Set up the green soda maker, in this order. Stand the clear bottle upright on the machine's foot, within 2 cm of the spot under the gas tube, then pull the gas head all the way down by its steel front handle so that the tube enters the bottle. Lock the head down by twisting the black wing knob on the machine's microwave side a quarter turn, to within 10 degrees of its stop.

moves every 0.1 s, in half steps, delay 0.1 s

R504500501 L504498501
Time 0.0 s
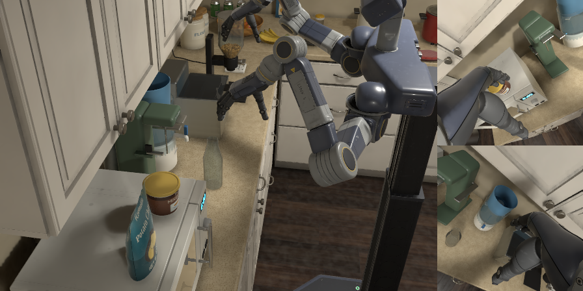C535 R521675667501600500402501518096t515488623i521606624m504606625r487607622l472604602e574676714 L518681550500600500598500482096t515512623i521394624m504394625r488393622l472396602e570683495

L501510508503500500500e503506497
L497528519508498499500e512508492
R502498501 L492548530514496499500e524512484
L487568542520496499500e522528484
L485582548525496498500e502558494
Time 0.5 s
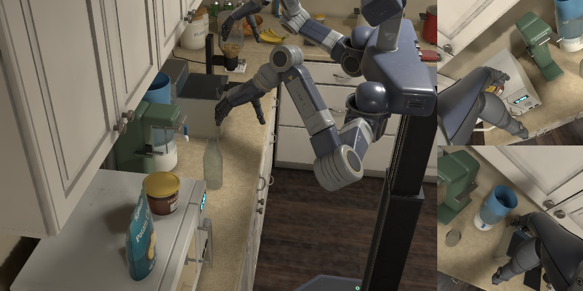C535 R521675667501600500402501518096t515488623i521606624m504606625r487607622l472604602e574676714 L516691557501599510599500484096t515512623i521394624m504394625r488393622l472396602e574686492

Re498500499 L484588552527496499500e492578501
L483588554527496499500e484596513
L483588554527496499500e489600519
L484590555525496498500e499594520
L485590554525494498500e507590522
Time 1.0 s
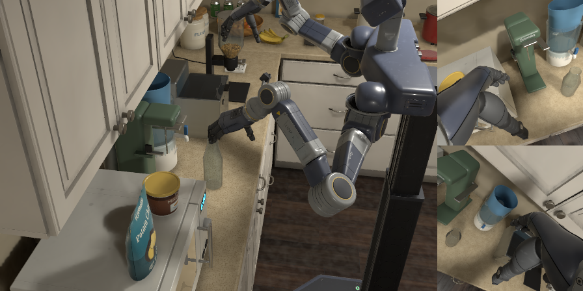C535 R521675667501600500402501518096t515488623i521606624m504606625r487607622l472604602e574675714 L510716572502594535599502488096t515512623i521394624m504394625r488393622l472396602e572711495

L485588554527494499500e513594527
L485588554527496499500e519592533
L483590554525496498500e521586537
L481590552525494498500e527586542
L484590552527494499500e535584549
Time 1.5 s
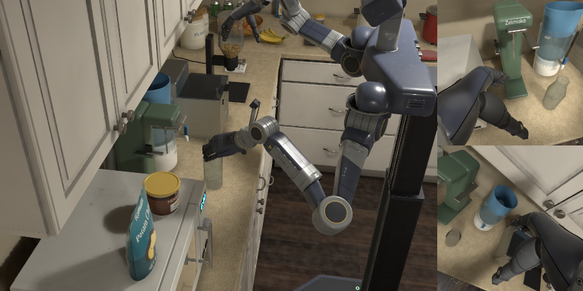C535 R521675667501600500402501518096t515488623i521606624m504606625r487607622l472604602e574676714 L505741588502582558600502493096t515512623i521394624m504394625r488393622l472396602e578736504

L484592552524494500500e538578551
L482592551524494500500e535568554
L482592551525494498500e534560556
L482592551525494498500e529552555
L481592552525494498500e522540551
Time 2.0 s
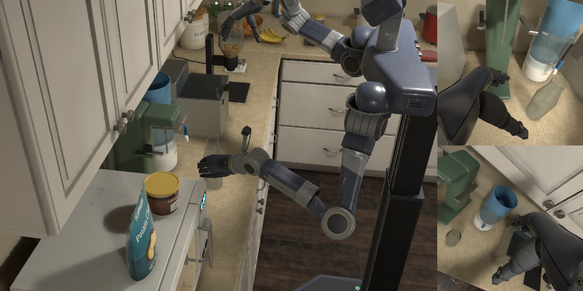C535 R521675667501600500402501518096t515488623i521606624m504606625r487607622l472604602e574676714 L500766604500565576600501498096t515512623i521394624m504394625r488393622l472396602e588754519

L482586548524494500500e510528543
L486578544521496500500
L489560531517496499500
L493536515508496499500
L496518505504498501500
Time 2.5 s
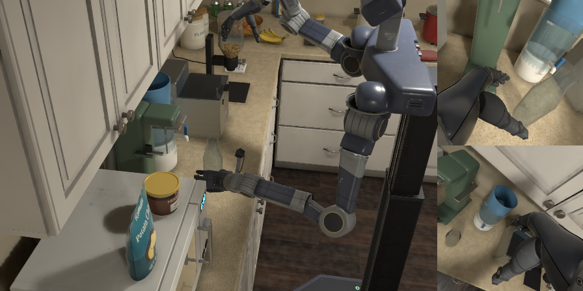C535 R521675667501600500402501518096t515488623i521606624m504606625r487607622l472604602e574676714 L496784615499551586600500502096t515512623i521394624m504394625r488393622l472396602e588759527

hold
L503500497500498500500
hold
L501498498
hold
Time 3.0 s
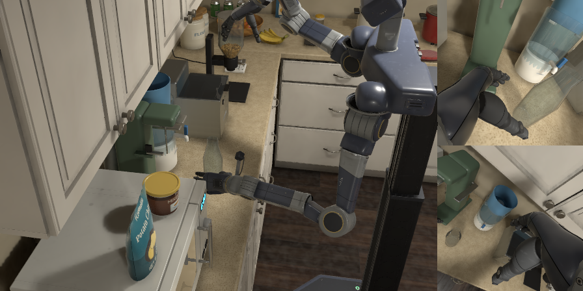C535 R521675667501600500402501518096t515488623i521606624m504606625r487607622l472604602e574676714 L496784615498550587600500503096t515512623i521394624m504394625r488393622l472396602e589759528

L502504513
L502510534
L503514555
L501516569t500499500i500501500m500501500r500501500
L501514572t500495502i500503501r500504500l500502501
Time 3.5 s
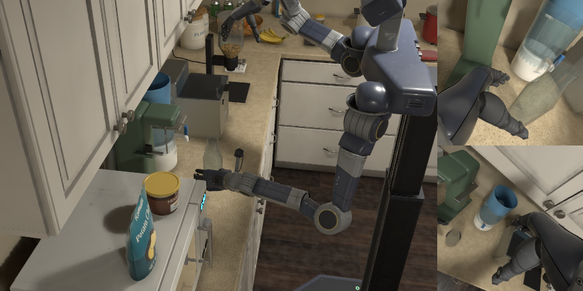C535 R521675667501600500402501518096t515488623i521606624m504606625r487607622l472604602e574676714 L495787626498550587600500502096t515512623i521395624m504394625r488393622l472396602e585761534

L502512565t500477504i500513503m500509500r500506500l500504502
L501508551t500496501i500504501m500505500l500503502
L502504541t500492501i500505501m500501500
L502500525t500509498i500496499m500499500
L503500508500500500500
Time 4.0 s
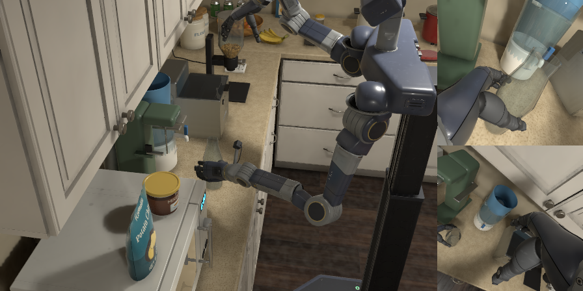C535 R521675668501600500402501518096t515488623i521606624m504606625r487607622l472604602e574676714 L495790640498550587600500502085t515500626i521402626m504399625r488399622l472399604e581762543

L503498500m500501500
Lt500497499i500504499m500505500r500505500l500503502
Lt500489500i500511500m500512500r500512500l500509504
Lt500489500i500511500m500512500r500512500l501510504
Lt500489500i500511500m500512500r500512500l500510502
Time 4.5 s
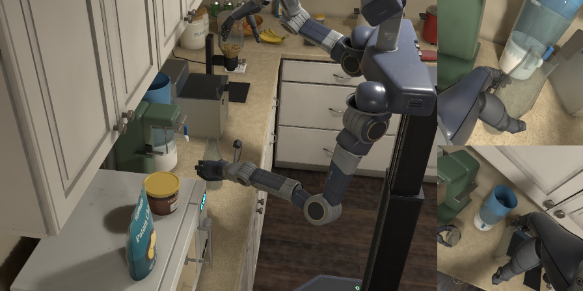C535 R521675667501600500402501518096t515488623i521606624m504606625r487607622l472604602e574676714 L495790640498550587600500502072t515497625i521410626m504410625r488410622l473409609e581762544

Lt500495500i500502500m500501500r500504500l500503501
Lt501476499i500509500m500504500r500503500
Lt502458493i499517499m500508499r500504500
Lt502453490i499522498m500511498r500506500
L503494497t502453488i499525497m500515498l500499499
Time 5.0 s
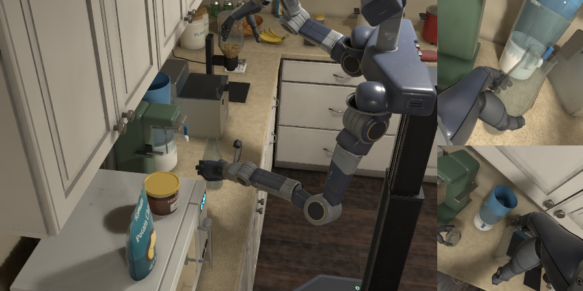C535 R521675667501600500402501518096t515488623i521606624m504606625r487607622l472604602e574676714 L495790640498550587600500502066t516493625i521412626m504411625r487412622l473414610e581762544

L499476492500498500500t502454488i500526497r501507500l500502499
L497462482500494500500l499501499
L493466462500482500500t501455488l499499499
L489476445500472500500t500457489i499524497l499497498
L489486440500466500500t500462492i499521498m501513498r501506500l499497498
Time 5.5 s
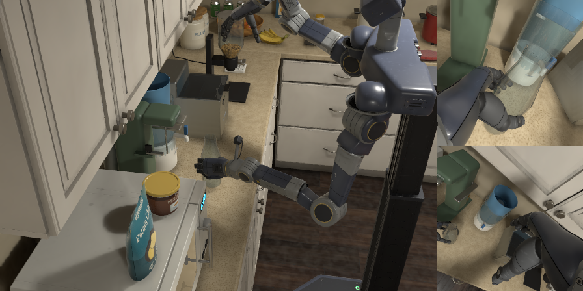C535 R521675668501600499402501518096t515488623i521606624m504606625r487607622l472604602e574676714 L493783632487550585599500515066t516493625i521413625m503411625r487412622l473418611e590766547

L489494440502464501500t499467495i500517499m501511499r501505500l499497498
L487498441502466501500t499472496i500514499m501509499l499497498
L486498440500466500500t498476497i500512499m501508499r500504500l499497498
L487498441500466500500l499497498
L489496443500466500500t500470496i500515500m500510499l499497498
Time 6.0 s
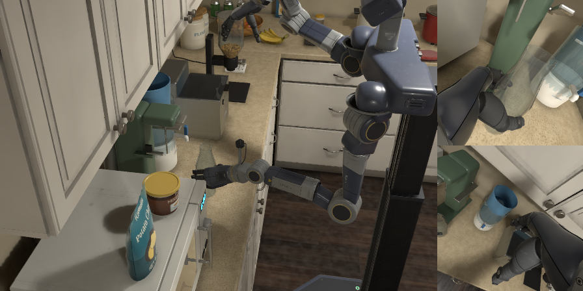C535 R521675668501600500402501518096t515488623i521606624m504606625r487607622l472604602e574676714 L488782616460550577588500547066t515494624i521413625m504411625r487412622l473419611e602768554

L489494443500466500500t501464494i499517499m500511499r501505500l499497498
L489496445500468500500t502458491i499521498m500513498r501506500l499497498
L490496457500474500500t502454489i499523497m501514498r501507500l499497498
L492498472500482500500l499497498
L498498487t502457490i500521498l499497498
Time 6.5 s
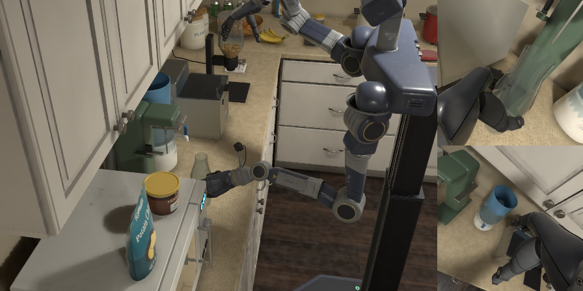C535 R521675667501600500402501518096t515488623i521606624m504606625r487607622l472604602e574676714 L484781603441550564573500568066t515493624i521414625m504412625r488412622l473419611e604768556

Lt502460492i500520499m500512499r500506500l499497498
Lt501465494i499517499m500511499r500505500l499497498
Lt501469495i499515499m500510499l499497498
Lt501472496i499514499m500509499r501504500l499497498
Lt500473497i500513499l499497498
L503498497t500474497l499497498
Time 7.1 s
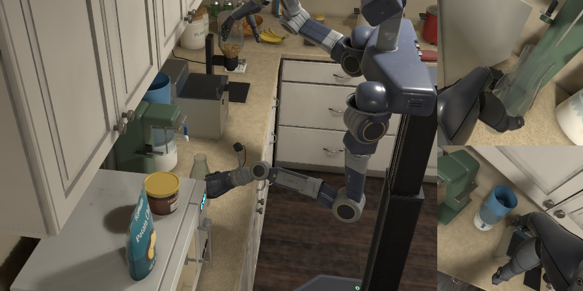C535 R521675667501600500402501518096t515488623i521606624m504606625r487607622l472604602e574676714 L484781602441550563573500568066t515494624i521413625m504411625r487412622l473419611e604768556

L504498498t500473497i500513500l499496498
L504498498t501469496i499514500m501509499l499496498
Lt501465494i499517499m501511499r500505500l499496498
Lt502460493i499520499m501512499l499497498
Lt502458491i500521498m500513498r500506500l499497498
L489500501l499497498
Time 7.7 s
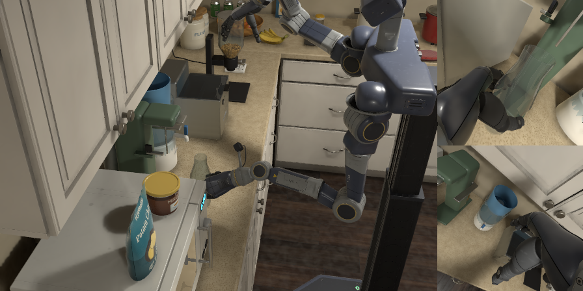C535 R521675668501600500402501518096t515488623i521606624m504606625r487607622l472604602e574676714 L484781602441550563573500568066t515493624i521414625m504411625r487412622l473419611e605769556

L466502505l499497498
L445504511t502459492m501513499r501506500l499497498e428492485
L430506514t502461493i499519499m501512499l499497498e412486485
L427506511500498500500t501464494i499517499m501511499r501505500l499497498e416480493
L437502512t501467495i499516499m500510499l499497498e428478501
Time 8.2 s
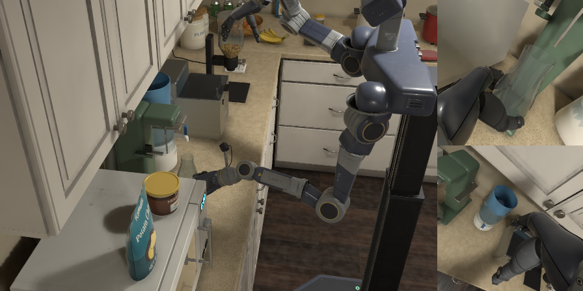C535 R521675667501600500402501518096t515488623i521606624m504606625r487607622l472604602e574676714 L468783605441550563573500569066t515493624i521413625m504411625r488412622l473419611e586766553

L448498511t501469495i499515499l499497498e438480504
L454496510t501469496l499497498e445480505
L465500507l499496498
L482506503l499496498
L493506499t500484499i500507500m500505500r500502500l499497499
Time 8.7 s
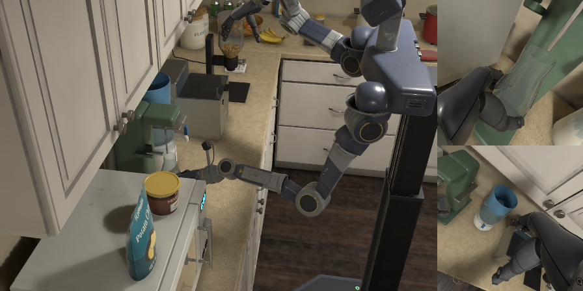C535 R521675668501600500402501518096t515488623i521606624m504606625r487607622l472604602e574676714 L456784608441550563573500569066t515494624i521414625m504412625r488412622l473419611e574761555

Lt500499500i500499500m500499500r500499500l500501500
Lt500501500i500498500m500498500r500498500l500498500
Lt500502500i500497500m500497500r500497500l500496499
L503500500t500503500i500496500m500496500r500496500
Lt500509499i500492500m500492500r500491500l499488497
Lt500511500i500491500m500491500r500490500l498484495
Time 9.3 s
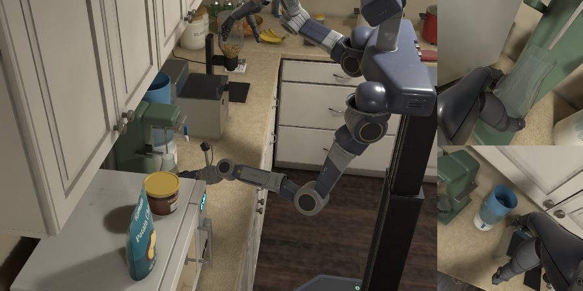C535 R521675667501600500402501518096t515488623i521606624m504606625r487607622l472604602e574676714 L456785608440550563573500569075t516498624i521409625m504407625r487408622l474418611e574761555

Lt500507500m500495500r500494500
Ll499492497
Li500499500m500499500r500499500l500495498
L513496488t500501500i500498500m500498500r500498500l500496498
L531494474t499500500i500499500m500499500r500499500
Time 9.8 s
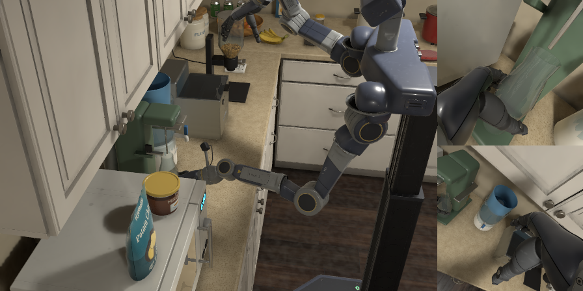C535 R521675668501600499402501518096t515488623i521606624m504606625r487607622l472604602e574676714 L456784608440550563573500569092t515507624i521400625m504400625r487400622l472402606e575762554

L549492458t500504499i500496499m500496500r500495500l500495497
L564488447t500501500i500498500m500499500r500499500l500499499
L559488450t500504499i500496499m500495500r500496500l500496498
L541492464t500503499
L524496481
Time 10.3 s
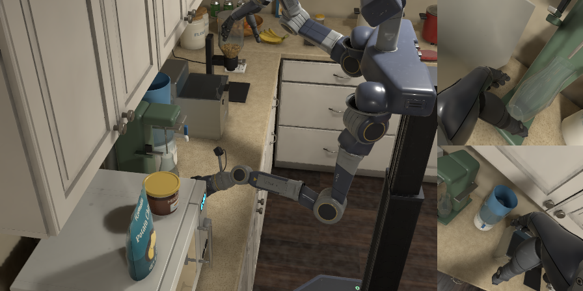C535 R521675667501600500402501518096t515488623i521606624m504606625r487607622l472604602e574676714 L470782596440550563572500569096t515510624i521395625m503395625r487395622l473399604e593767552

hold
hold
L501498498
hold
hold
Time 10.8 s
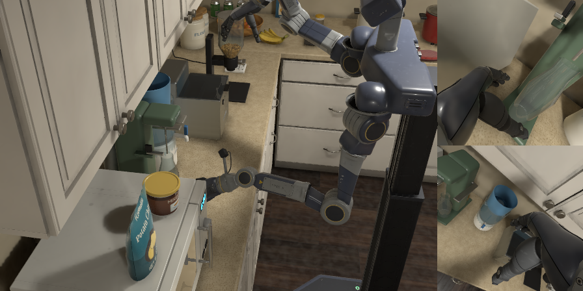C535 R521675668501600499402501518096t515488623i521606624m504606625r487607622l472604602e574676714 L471782594440550563573500569096t515512623i521394624m503394625r487393622l472396602e594767552

hold
hold
hold
hold
hold
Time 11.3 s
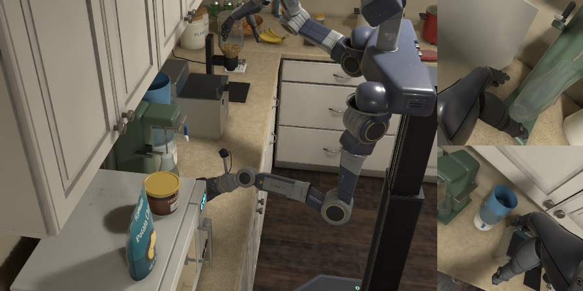C535 R521675667501600500402501518096t515488623i521606624m504606625r487607622l472604602e574676714 L471782594440550563573500569096t515512623i521394624m503394625r487393622l472396602e594767552

hold
hold
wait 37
Li499500500m500511500r500503500
Li497500500m501539491r500524499l501512505
Li495500499m502557468r501558480l504543504
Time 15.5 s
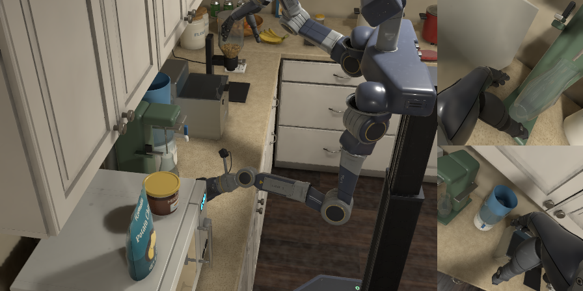C535 R521675667501600500402501518096t515488623i521606624m504606625r487607622l472604602e574676714 L472782594440550563573500569095t515512623i520394624m504411624r487402622l473399604e594767552

Lm502546453r503559455l507562480
Lm502521462r503535450l505548454
Li499497499r502509469l503519458
Lm500501494
Ll500499493
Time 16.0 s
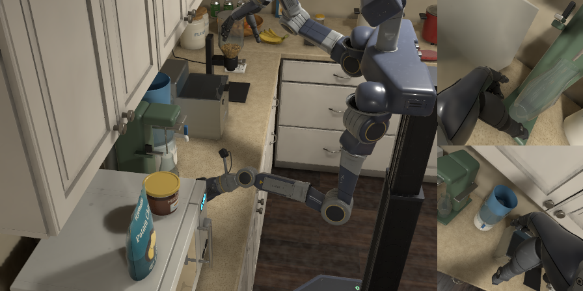C535 R521675667501600500402501518096t515488623i521606624m504606625r487607622l472604602e574676714 L472782594440550563573500569072t515512623i516395624m506456576r490460570l479462564e594767552

Rt500502501i500498501m500498500r500498500l500499501 Lt500498501i500501500r500500498l500499497
R499506486501500508500t500506502i500497501e505498504 L505480497493506505500r500499496l500499497
R492516472501498517500t500501500i500499500e511502512 L511458496487512509500t500496501
R490520465502498523500t500507502i500497501m500499500r500497500l500498501e508506509 L515442495481516513500t500497501i500502501
R487522463503498524500t500515503i500492502m500496501r500495500l500496502e506506508 L518430494477518514500t500496501i500504501
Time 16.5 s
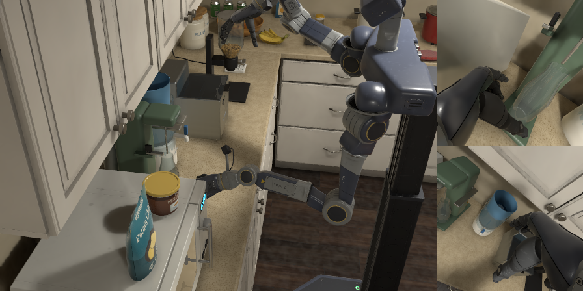C535 R519678663490599500402490517096t515492624i521603625m504604625r488604622l472603603e575676715 L473774594442552563577511563067t515509624i516397624m506457575r490460566l478461560e596767551

R486524461503496524500t500503500i500496500m500495500l500499501e502508504 L518424494474520515500
R486524461502496525500t500507501i500495501m500497500r500496500l500497502 L518424494474520515500t500497500i500504500e491494474
R486524461502498525500t500493498i500502499m500500499r500499500l500502499 L514430493476522516500t500497501i500504501
R486524461502498525500t500499500i500499500m500499500r500496500l500497502 L511436491476522516500t500485502i500516502m500500497r500500498l501500498
R486524461500496524500t500513501i500493501m500495500r500496500l501496502 L506440490476520516500t499497500i499503500m500500499r500500501l501500500
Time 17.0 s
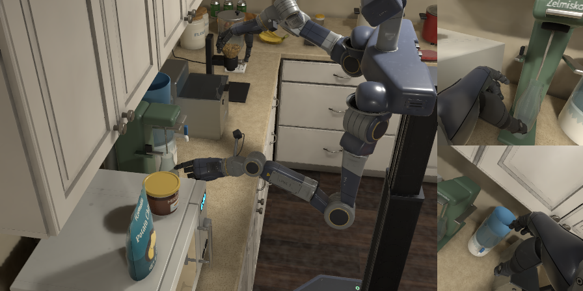C535 R513685652467594503407467515086t515498625i521597626m504600625r488598622l472600605e574680715 L477755592446559560584535541055t515502626i516407627m506457574r490460565l479461559e594766545

R486524461500496524500t500501499i500497499r500495500l500497501 L504446490476520516500i499500499r500500501
R486524461502498525500i500499499m500495500l500498501 L501454490476522516500t500504498m500500501l500500501
R486526461502498525500t500495498i500500499m500495500r500495500l500495502e488510490 L498458487474522515500t500500499i500502499m500500501
R486526461503498524500t500501499i500496500m500495500e485512487 L493462486474520515500t500497500
R487524463503498524500t500503500i500498500m500499500r500496500l500496502e482514481 L493464486476520516500t500496500i500504500
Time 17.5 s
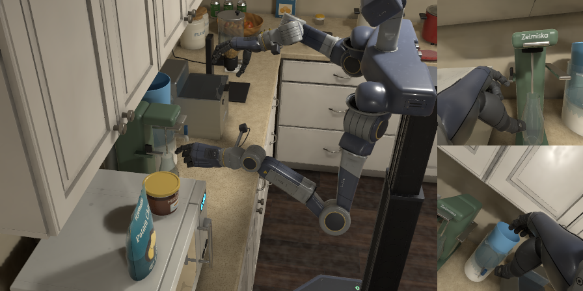C535 R507692642446584503417446511076t515501624i521592625m504592625r488591622l472592608e570684712 L476743589448566555583554513051t515500625i515410625m506457574r490460566l479461560e586760531

R487524463502496525500t501517500i500491500m500496499r500497500 L492470485476520516500t500496500
R487526463502496525500t500505500i500496500m500495500r500496500l500496501 L489472485476522516500t500496500i500504500
R487526463500498524500t500502500i500496500m500495500 L488474487476522516500t500496500
R485526463502498525500t500506499i500496500r500496500l500497500 L486476485477520514500t500496500i500504500
R483526464503498524500t501522497i500489499m500495499r500497500l500500499e481518473 L485478487477520514500i500503500e465408430
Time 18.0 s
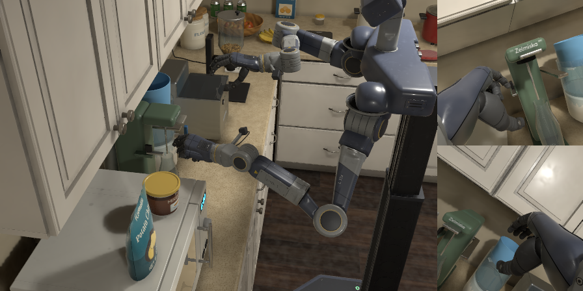C535 R502698631427568503432427508060t515511624i521584626m504586625r488586622l473584611e564690706 L473736584449571549574565483043t515493625i515415625m506457574r490460566l479461560e578744512

R485526466503498524500t500503500i500496500m500495500r500495500l499502499e479518469 L486478488476522516500t500497500i500505500
R486526464502496525500m500495501l499504498e479522469 L486480488474520515500t500497500i500503500
R486526464500496524500t499493501i500500501m500499501l499506498 L484482488474520515500t500497500i500504500e469410468
R485526466500498524500t500501500i500498500r500497500l499498498 L481482491476520516500t500497500e474450491
R485526466502498525500t500511499i500494499m500499499r500495500l499495498 L483480496476520516500t500497500i500505500e478492510
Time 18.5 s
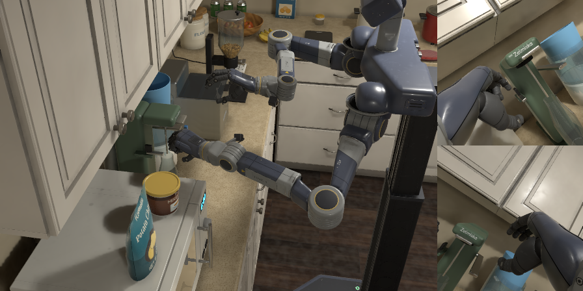C535 R496705621413550503451413505049t515516624i521579626m504581626r488580622l473583611e559696696 L467731580447574541558567453036t515489625i515421625m506457574r490460566l479461560e570719499

R485526466502498525500t500502500i500497500m500495500l499502498 L484482497476522516500t500496500i500503500e478516523
R485526466503496524500t500501500i500496500r500495500l500499499 L483486498476522516500t500496500i500505500
R485528466503496524500m500495500l500496500 L481488497476520516500t500496500i500503500
R485528466502498525500t500503500m500499500r500496500l500491500 L480488499473520516500t500496500i500505500
R483526464500498524500t501516497i500492499m500496499 L480488501473520516500t500496500i500503500
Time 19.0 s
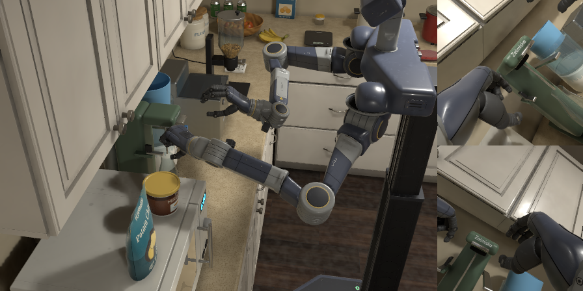C535 R490712610404527501473404502039t515521624i521573625m504576625r488573622l472576609e555704685 L461727578444575534536559428027t515483625i515426625m506457574r490460566l479461560e563721505

R483526464502498523500t500503500i500495500m500495500r500496500l500496500e491524450 L480490501476520516500t500495500i500505500
R488522471503498521500t500500501l500497500e492518454 L479492500476520516500t500495500
R493518478501498517500m500496500e496516465 L479490500476520516500t500495500i500505500
R496510489499498510500t500504499i500497499m500499499 L483490501478518513500t500495500
Rt499500500i501500500m500498500 L490494502485512508500t500495499i500505499
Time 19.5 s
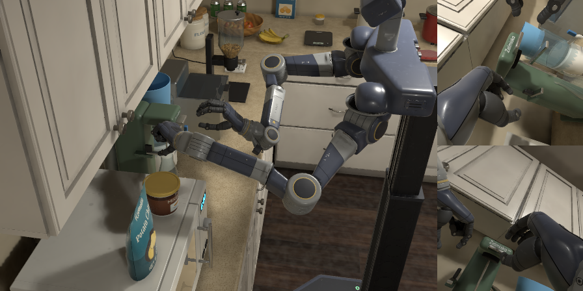C535 R486717603401511500489401500027t515526624i521567625m504570625r488569622l472571609e553709674 L454726578439574528513544411017t515476625i515432625m506457574r490460566l479461560e555717510

R503498503t500499500i500501500 L497494503493506505500t501484496i502516496m500500498r500500498l500500498
L503496503497502503500t500497499i500503499m500499500r499500500l501500500
Lt500503501i499495501m500500501l500500501
Lr500500501l500500501
hold
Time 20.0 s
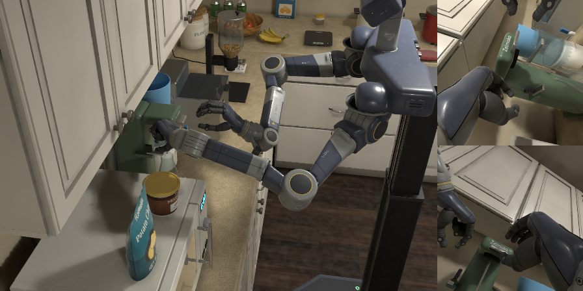C535 R486717603401511500489401500028t515526624i521568625m504568625r488569622l472571609e553709674 L453725578438573527510542410012t515472624i515435625m506457574r490460566l479461560e554716511

hold
L502498504
R505496507 L503498505
hold
hold
hold
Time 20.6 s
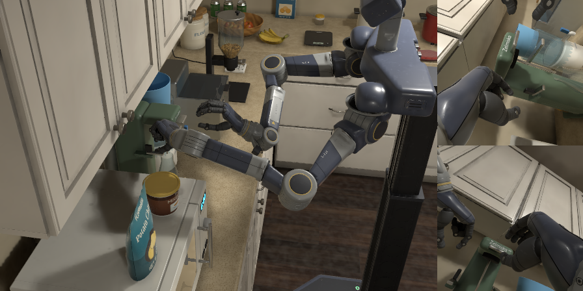C535 R486717603401511500489401500028t515526624i521568625m504568625r488569622l472571609e553709675 L453725578438573527510542410013t515474624i515434625m506457575r490460566l479461560e554716511

R486500501t500502500r500498500l500499500
R465500501t501509498i500496499m500498499r500497500l500497500
R456500502t500502500i500499500m500499500
R456500502t500508498i500496499m500497499r500497500l501497500
R463500503t499498501i500499501m500498501
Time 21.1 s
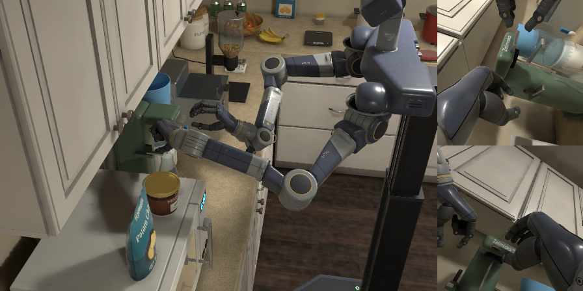C535 R478717603401510500490401500021t516530623i521566625m504567625r488566622l472568609e553709672 L453725578438573527510542410013t515474624i515434625m506457575r490460566l479461560e554716511

R472498502t500503500i500499500m500499500l500499500e498494487
R486498501t501512496i500494498m500497499
Rt500502500i500498500m500499500
Rt501508497i500495499m500497499r500496500l500495500
Rt501509497i500496499m500497499
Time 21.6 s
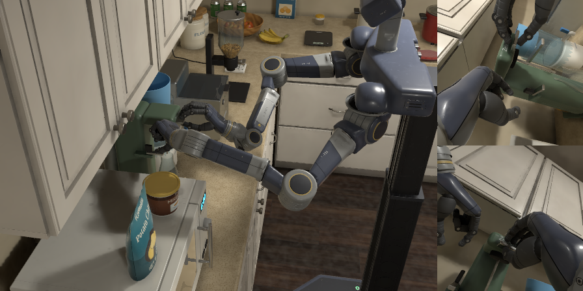C535 R472718603401511500489401500013t515535623i521562624m504564625r488564622l472567609e553709670 L453725578438573527510542410013t515474624i515434625m506457575r490460566l479461560e554716511

Rt502517493i500492497m500495498
Rt502519493i500492498m500496499
Rt502519492i499493498m500496499r500498500l500499500
R506496502t502519492i499492497l500498500
R505514504502500501500t502520492i499491497m500496500r500497500l500498500
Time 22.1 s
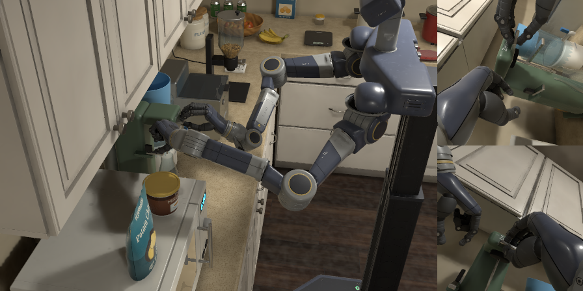C535 R472718603401511500489401500004t516539622i521557623m504559623r488560622l472561609e553709671 L453725578438574527510542410013t515474624i515434625m506457575r490460566l479461560e554716511

R505536504i500490497l500498500
R503562503i500487495m500494498r500495498l500498500
R503578503t502518492i500485494m500492497l500498500
R503582503e511542469
R503582503t502519492i499485495e513540466
